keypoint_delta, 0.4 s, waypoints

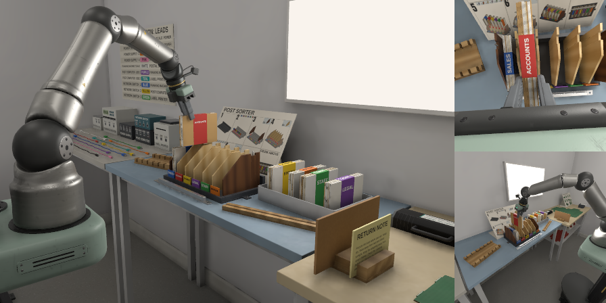R -144 177 1455, 29 93 24, 64 0 -77, 23. Base. Camera 1238, 0 21 98, 100 0 0

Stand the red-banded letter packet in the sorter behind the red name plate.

R498585504514500484486500518
